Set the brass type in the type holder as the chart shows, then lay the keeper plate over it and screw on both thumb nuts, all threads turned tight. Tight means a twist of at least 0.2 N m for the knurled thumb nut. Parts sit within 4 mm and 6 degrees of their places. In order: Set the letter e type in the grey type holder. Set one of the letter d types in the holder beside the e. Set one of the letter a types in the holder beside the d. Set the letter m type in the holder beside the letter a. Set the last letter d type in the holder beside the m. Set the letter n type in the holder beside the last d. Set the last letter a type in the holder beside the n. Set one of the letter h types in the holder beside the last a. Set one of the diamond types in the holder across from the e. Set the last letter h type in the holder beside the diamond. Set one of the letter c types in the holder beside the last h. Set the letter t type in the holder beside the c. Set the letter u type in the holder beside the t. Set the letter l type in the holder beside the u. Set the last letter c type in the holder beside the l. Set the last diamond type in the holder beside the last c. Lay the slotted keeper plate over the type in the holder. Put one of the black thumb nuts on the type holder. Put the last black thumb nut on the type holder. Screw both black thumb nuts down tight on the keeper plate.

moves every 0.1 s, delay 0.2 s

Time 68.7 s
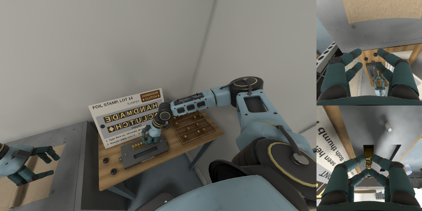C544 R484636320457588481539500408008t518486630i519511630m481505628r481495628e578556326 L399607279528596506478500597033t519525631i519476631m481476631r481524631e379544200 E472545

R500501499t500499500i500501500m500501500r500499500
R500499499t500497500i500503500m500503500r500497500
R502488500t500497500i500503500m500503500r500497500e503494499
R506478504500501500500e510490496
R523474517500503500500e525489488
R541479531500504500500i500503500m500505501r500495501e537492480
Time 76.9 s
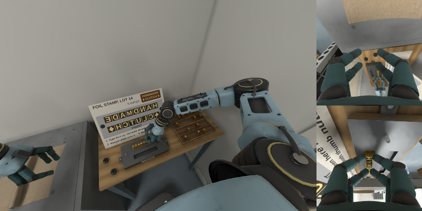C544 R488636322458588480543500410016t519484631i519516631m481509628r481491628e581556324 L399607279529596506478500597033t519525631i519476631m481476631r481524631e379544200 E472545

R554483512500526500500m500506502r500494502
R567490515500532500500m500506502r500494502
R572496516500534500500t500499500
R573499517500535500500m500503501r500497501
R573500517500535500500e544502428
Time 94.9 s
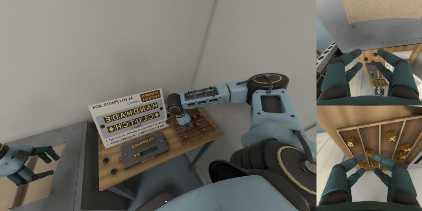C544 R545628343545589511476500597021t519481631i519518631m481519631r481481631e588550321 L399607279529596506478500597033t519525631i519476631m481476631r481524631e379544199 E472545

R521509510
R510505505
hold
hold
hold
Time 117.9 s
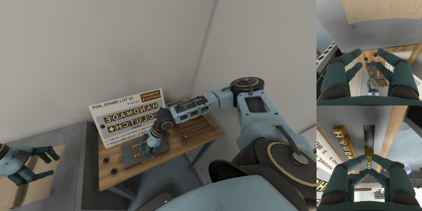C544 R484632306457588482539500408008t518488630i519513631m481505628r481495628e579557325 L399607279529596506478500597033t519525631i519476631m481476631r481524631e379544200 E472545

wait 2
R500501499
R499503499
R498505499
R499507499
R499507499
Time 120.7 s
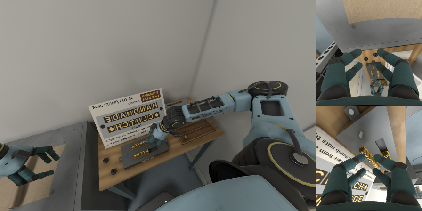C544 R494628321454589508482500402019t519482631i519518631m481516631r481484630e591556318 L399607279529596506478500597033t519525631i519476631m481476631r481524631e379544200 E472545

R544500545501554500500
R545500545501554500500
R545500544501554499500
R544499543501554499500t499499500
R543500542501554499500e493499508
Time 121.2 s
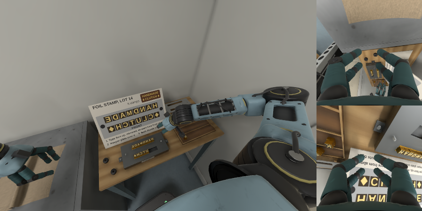C544 R511628340471589536421499439020t519482631i519518631m481518631r481482631e599556311 L399607279529596506478500597033t519525631i519476631m481476631r481524631e379544200 E472545

R541500541501554499500e489498512
R538500540501554499500e483499516
R534500539501553499500e478500519
R529502537501552499500e474502521
R524505534500549500500e472503521
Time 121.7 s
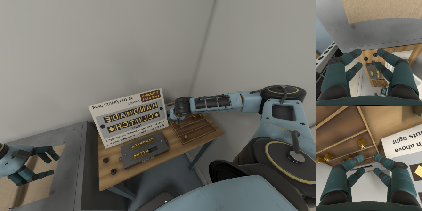C544 R528628357504589546400500508021t518481631i519518631m481519631r481482631e597556313 L399607279528596506478500597033t519525631i519476631m481476631r481524631e379544200 E472545

R517508526500540500500
R511510518500529500500
R506507510501517499500
R503504504
hold
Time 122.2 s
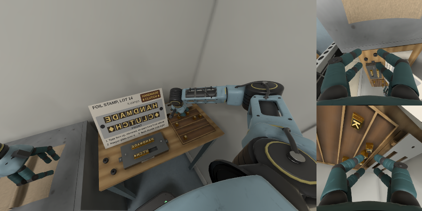C544 R538630370530589535423500564021t518481631i519518631m481519631r481482631e588557320 L399607279528596506478500597033t519525631i519476631m481476631r481524631e379544199 E472545

hold
hold
R501506499500501500500
R502513498500502500500i500501500m500499500
R502517498t500504499i500494499m500493498r500507498
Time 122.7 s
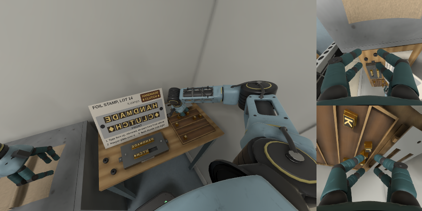C544 R538632371533588534428500570021t518481631i519518631m481519631r481482631e586557321 L399607279529596506478500597033t519525631i519476631m481476631r481524631e379544199 E472545

R502516498t500504500i500496500m500495500r500504500
R502512499m500496501r500504501
R501508499t500503501i500497501m500497501r500503501
Rt500504500m500496500r500504500
Rt500501500i500499500m500497499r500502499
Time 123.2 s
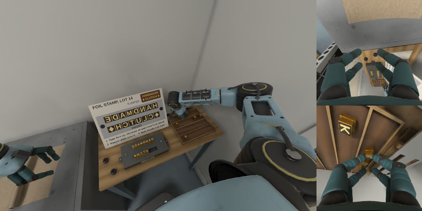C544 R539637371534588533430500571014t518485631i519515631m481513631r481486631e584559322 L399607279529596506478500597033t519525631i519476631m481476631r481524631e379544199 E472545

Rt500508496i500487494m500486494r500513494
R500498499t500516492i500475486m500476486r500523487
R500490499t500520489i500469481m500473482r500527483
R500480498500498500500t501519490i500470482m500476484r500524485
R495470491500488500500i500469482r500524485
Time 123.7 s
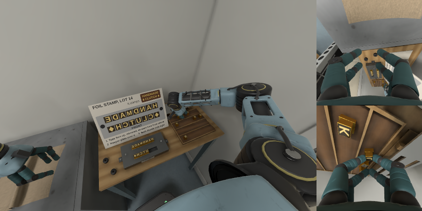C544 R539638371534588533430500571009t518488630i519513630m481505628r481494628e584560322 L399607279529596506478500597033t519525631i519476631m481476631r481524631e379544199 E472545

R489466484500476501500
R482472474500463500500
R477481468500455500500
R472490464500450500500
R468495462500448500500
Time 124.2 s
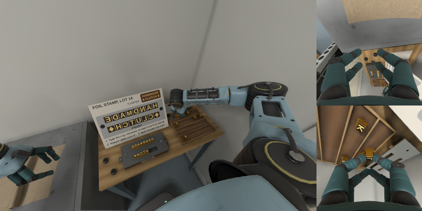C544 R535627366523588541413500550009t519488629i519513630m481504628r481494628e590557319 L399607279529596506478500597033t519525631i519476631m481476631r481524631e379544199 E472545

R466498460500447500500
R464500459500446500500
R464500457499446500500e510498490
R463500457499446500500e506496494
R462499456499446501500
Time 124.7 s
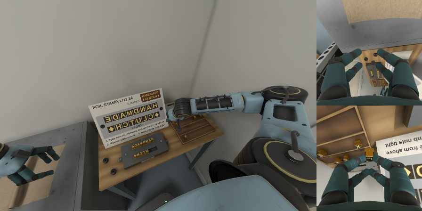C544 R521626351491588546402501480009t519488629i519513630m481504628r481494628e598556312 L399607279529596506478500597033t519525631i519476631m481476631r481524631e379544200 E472545

R462500456500446501500
R463500456500446501500
R464499455500446501500t499518491i501469481
R465499455499447501500
R466499455499447501500
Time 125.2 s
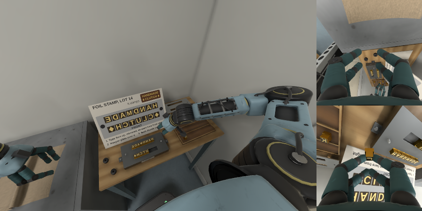C544 R506626334463589528441501419009t519488629i519513630m481504628r481494628e599555311 L399607279529596506478500597033t519525631i519476631m481476631r481524631e379544200 E472545

R467500455499447501500
R468502456500447501500e468497525
R472506460500452501500e465498525
R477510466500459500500e466500523
R485514476499472500500
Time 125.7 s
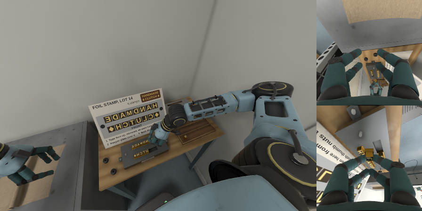C544 R492626315454589496509500400009t518488629i519513630m481504628r481494628e592555317 L399607279528596506478500597033t519525631i519476631m481476631r481524631e379544200 E472545

R492516487
R498512494
hold
Rt500518492i501469481
R501501499i501469481
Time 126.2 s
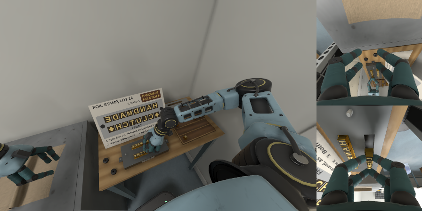C544 R487631307457588481539500408009t518488629i519513630m481504628r481494628e583556323 L399607279529596506478500597033t519525631i519476631m481476631r481524631e379544200 E472545

Ri501469481
hold
hold
R499501499
R498503498500499500500
R498505498i501469480
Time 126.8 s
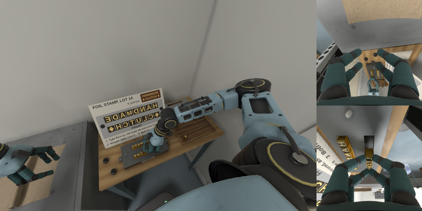C544 R487632307457588481539500408009t518488630i519512630m481504628r481494628e583557323 L399607279529596506478500597033t519525631i519476631m481476631r481524631e379544200 E472545

R499507499
R500507499
R499507499i501469481
R498506499
R498505499
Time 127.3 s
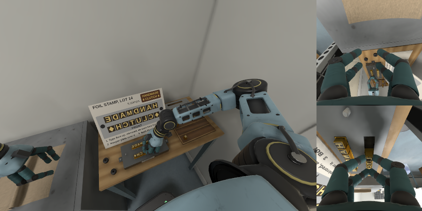C544 R487634307457588481540499408009t518488630i519512630m481504628r481494628e581558324 L399607279529596506478500597033t519525631i519476631m481476631r481524631e379544200 E472545

R498503499
R499502499
hold
hold
Rt500514494i501476487m500481489r500519489
Rt500505498i500491497m500493497r500507497
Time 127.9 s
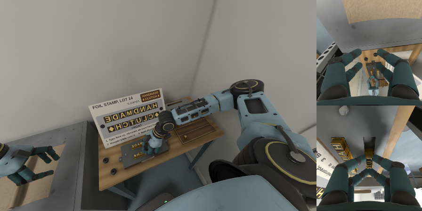C544 R486636307457588481540499408009t518488630i519512630m481504628r481494628e580558325 L399607279529596506478500597033t519525631i519476631m481476631r481524631e379544200 E472545

Rt500499500i500501500m500501500r500499500
R501498499t500497500i500503500m500503500r500497500
R502488501t500497500i500504500m500503500r500496500
R505477505501501501500
R519474521501504501500
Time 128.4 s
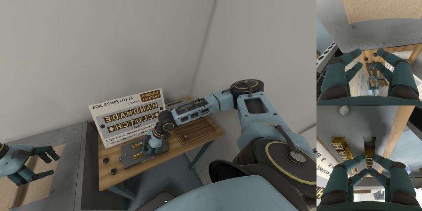C544 R486636307457588481540499408014t518485630i519515630m481507629r481492629e580558325 L399607279529596506478500597033t519525631i519476631m481476631r481524631e379544200 E472545

R535479539500507500500m500506501r500496501
R548488554500509500500t500499500m500508501r500494501
R554494561500510500500t500498501i500501501m500508502r500494502
R556498564500510500500r500495502
R557499565500511500500m500503501
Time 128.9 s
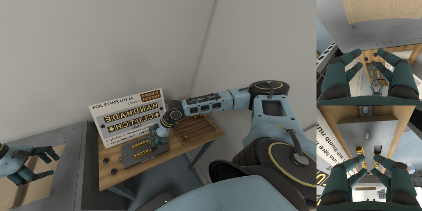C544 R496628320456588485533500406018t518483630i519517630m481514630r481486629e591555319 L399607279529596506478500597033t519525631i519476631m481476631r481524631e379544200 E472545

R557500565500511500500
R557500564500511499500
R557500564500511499500m500501500r500499500
R557500564500511499500
R555502563501511500500
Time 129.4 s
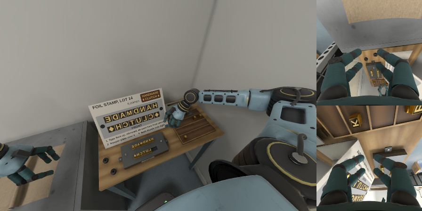C544 R518628346454588491519499402021t518482631i519518631m481518631r481482631e602554308 L399607279529596506478500597033t519525631i519476631m481476631r481524631e379544200 E472545

R552504559501510500500e495499507
R541508546501508500500e493498509
R529510532501506499500
R516509518
hold
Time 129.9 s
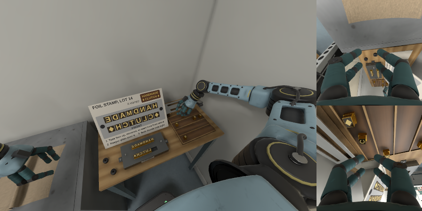C544 R537630368452588496506499400021t518482631i519518631m481518631r481482631e601554309 L399607279528596506478500597033t519525631i519476631m481476631r481524631e379544199 E472545

hold
hold
hold
R501507498
R502513498t500501500i500498500m500499500r500501500
R502517498t500504499i500493498m500494498r500506498
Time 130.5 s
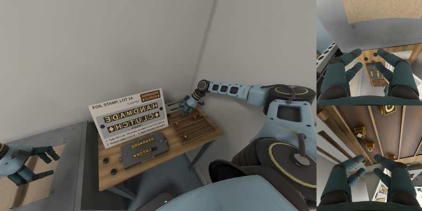C544 R540631372453588498504500400021t518482631i519518631m481518631r481482631e600554310 L399607279528596506478500597033t519525631i519476631m481476631r481524631e379544199 E472545

R502516499t500505500i500495500m500496500r500505500
R501512499t500505500i500495500m500496500
R500508499t500504501i500501501m500497501r500503501
Rt500499500m500496501r500504501
Rt500502500i500497499m500499500r500501500
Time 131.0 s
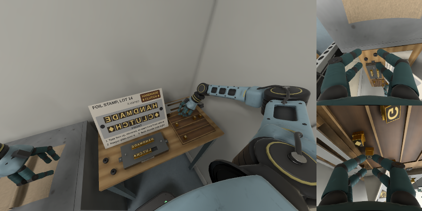C544 R541637372453588498504500400012t518486631i519514631m481514630r481486631e599556311 L399607279528596506478500597033t519525631i519476631m481476631r481524631e379544200 E472545

Rt500509496i500483494m500489495r500512495
R500498499t500517492i500473487m500478488r500522488
R500489499t500520490i500470483m500476485r500525485
R499479497500502500500t500518491i500472484m500481489r500519488
R493469491500512500500m500482490r500518489
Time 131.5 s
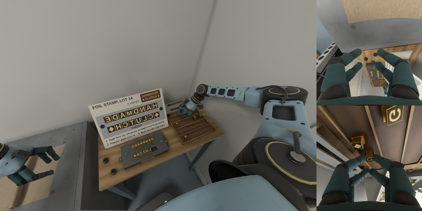C544 R541638372453588498504500400009t518488631i519513631m481506628r481495629e598556312 L399607279528596506478500597033t519525631i519476631m481476631r481524631e379544199 E472545

R485466482500524500500t500517492i500472485
R477471473500537500500
R472481467501546500500
R469490463500551501500
R467494462501552502500
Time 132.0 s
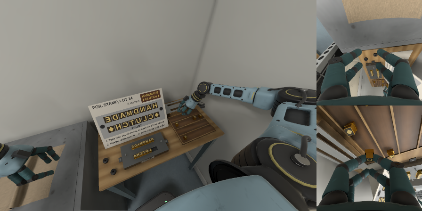C544 R537629368455589508483500401009t518488630i519513631m481505628r481495628e604554305 L399607279529596506478500597033t519525631i519476631m481476631r481524631e379544199 E472545

R467496461500553502500m500483490
R468497462501553502500
R469497462501554502500
R469497462502555502500e461503546
R470497461502555501500
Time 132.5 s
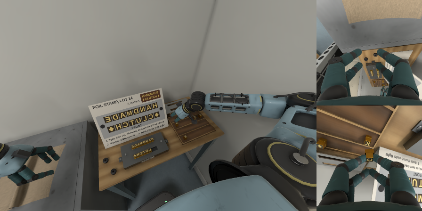C544 R526627354472589535423501436009t518488630i519513631m481506628r481495628e607554302 L399607279529596506478500597033t519525631i519476631m481476631r481524631e379544200 E472545

R471498461501555501500
R471499460501554500500
R471499458501554500500
R471499457500554499500
R470499455500554499500e415516523
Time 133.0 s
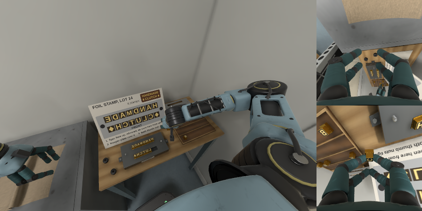C544 R514626339502589546400500505009t518488630i519513631m481506628r481495628e587556321 L399606279528596506478500597033t519525631i519476631m481476631r481524631e379544200 E472545

R470500455499554499500e419503516
R470502455500553499500e421491509
R473506459500548499500e434485504
R477509465500542500500e446487499
R485513476500529500500e464489498
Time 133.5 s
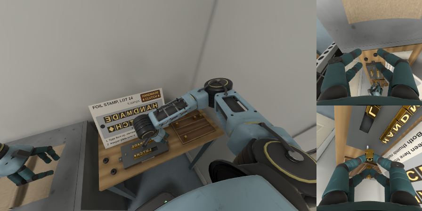C544 R503626321533588533429500570009t518488630i519513631m481506628r481495628e554560331 L399607279528596506478500597033t519525631i519476631m481476631r481524631e379544200 E472545

R493515488e479494498
R499512495
R501507499
hold
hold
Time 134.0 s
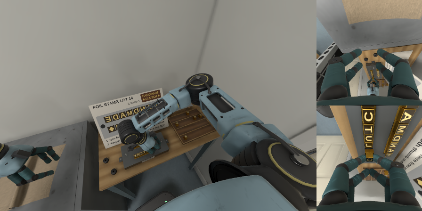C544 R498631312544588519460500592009t518488630i519513631m481506628r481495628e539557330 L399607279529596506478500597033t519525631i519476631m481476631r481524631e379544200 E472545

R501500500500500501500
hold
hold
hold
hold
hold
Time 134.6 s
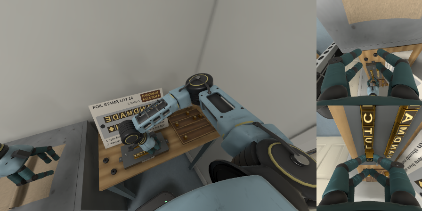C544 R497632312543588518461500592009t518488630i519513631m481506628r481495628e539557330 L399607279529596506478500597033t519525631i519476631m481476631r481524631e379544199 E472545

R502499499
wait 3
R501502499500499500500
R500505499
R500507498
R501508499500499500500
R501508499
R500507499
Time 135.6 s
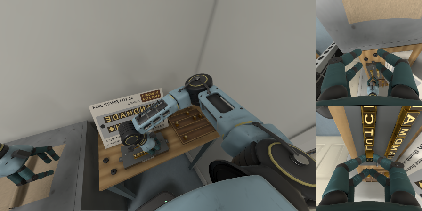C544 R497633312543588519460500592009t518488630i519513631m481506628r481495628e539557330 L399607279529596506478500597033t519525631i519476631m481476631r481524631e379544199 E472545

R499506498
R498505497t501516492i499472484
hold
hold
Rt500517492m500482489
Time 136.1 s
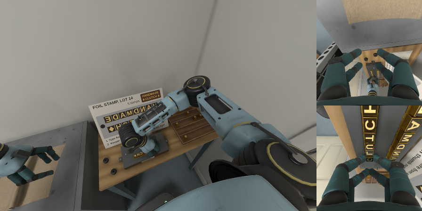C544 R497636311543588519460500591009t518488630i519513631m481506628r481495628e538559330 L399607279529596506478500597033t519525631i519476631m481476631r481524631e379544200 E472545

Rt500518491i500471483m500481488r500519487
hold
Rm500480488r500520487
Rt500509496i500484493m500490495r500511495
R501503499t500500501i500501500m500501500r500500501
Rt500498500i500502500m500502500r500498500
R501502500t500496500i500504500m500504500r500496500
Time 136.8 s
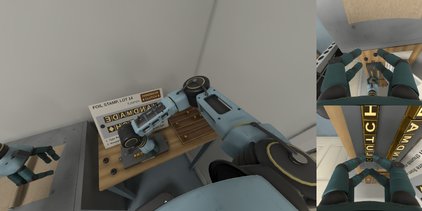C544 R496636311543588519460500591009t519488630i519513631m481505628r481495628e537559330 L399607279529596506478500597033t519525631i519476631m481476631r481524631e379544200 E472545

R501495500t500495500i500504500m500504500r500496500
R501484500m500503500r500497500
R510476510500501500500i500504501
R526475526500502500500i500501500m500504501r500495501
R541482542500504500500m500506502r500493502e552480505
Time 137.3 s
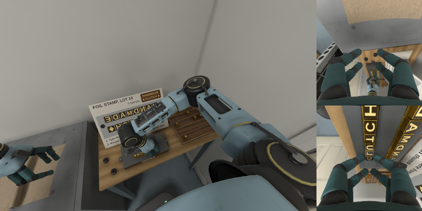C544 R496635311543588519459500591018t518483631i519517631m481511629r481490629e538558330 L399607279529596506478500597033t519525631i519476631m481476631r481524631e379544200 E472545

R550490553500505500500m500506502
R553495557500505499500r500495501
R554498558500505499500m500503501
R554499558501505499500t500499500
R555499558501505499500
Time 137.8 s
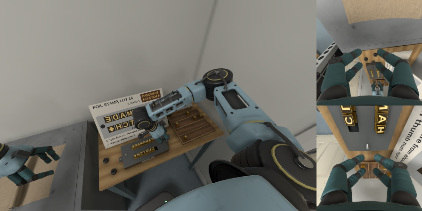C544 R510628326543589516464500593020t518482631i519518631m481517630r481483631e556552331 L399607279529596506478500597033t519525631i519476631m481476631r481524631e379544200 E472545

R555499558501505499500e541495487
R555499558501505500500e535495487
R555500559501505500500
R555500559501505500500
R554501558501505499500
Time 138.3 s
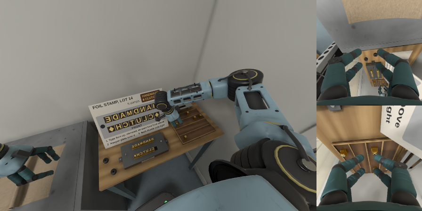C544 R531628350545588513471501596021t518481631i519518631m481518631r481482631e575550327 L399607279529596506478500597033t519525631i519476631m481476631r481524631e379544199 E472545

R553503556501505499500
R546506548501504499500
R534509536501503500500
R521510522
hold
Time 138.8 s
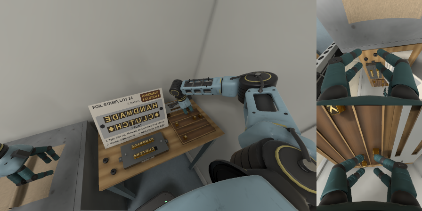C544 R551629372546588510478501597021t518481631i519518631m481518631r481482631e582551323 L399606279529596506478500597033t519525631i519476631m481476631r481524631e379544199 E472545

R504503504
hold
hold
hold
hold
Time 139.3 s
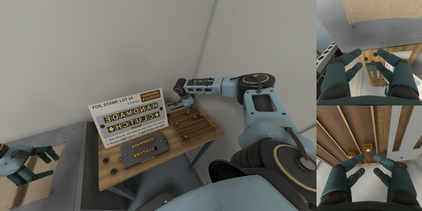C544 R557631378546588510479500598021t518481631i519518631m481518631r481482631e582552324 L399606279529596506478500597033t519525631i519476631m481476631r481524631e379544199 E472545

hold
hold
R500499498
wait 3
R501506498e496499503
R502512497500501500500
R502516497t500504499i500494498m500494498r500506498
R501516498t500504500i500496500m500496500r500504500
R501513498m500496501
